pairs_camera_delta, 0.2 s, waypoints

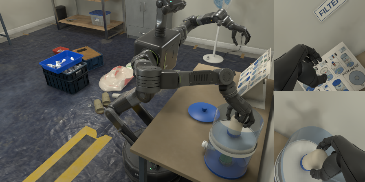R 438 130 960, 2 83 56, 81 32 -50, 56, tips 15 10 124, 24 82 125, 6 82 125, -10 40 64, -22 40 57. L 672 -311 1422, 32 87 37, -79 2 62, 38, tips 15 -21 124, 21 -73 125, 4 -74 125, -12 -73 122, -28 -76 109. Base. Camera 940, -3 -83 -56

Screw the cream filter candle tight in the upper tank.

R: position x=+1 y=+2 z=+0 rotation rx=-0.4 ry=-16.4 rz=-11.6 grip=-22 thumb thumb_x=+0 thumb_y=+6 thumb_z=+0 index index_x=+0 index_y=-6 index_z=+0 middle middle_x=+0 middle_y=-5 middle_z=+0 ring ring_x=+0 ring_y=+0 ring_z=+1 little little_x=+1 little_y=-1 little_z=+3 | L: position x=+0 y=+0 z=+0 rotation rx=+0.0 ry=+0.0 rz=-0.1 grip=-1 thumb thumb_x=+0 thumb_y=+0 thumb_z=+0 index index_x=+0 index_y=+1 index_z=+0 middle middle_x=+0 middle_y=+0 middle_z=+0 ring ring_x=+0 ring_y=+0 ring_z=+0 little little_x=+0 little_y=+0 little_z=+0 | base forward=+0 left=+0 turn_left=+0.0
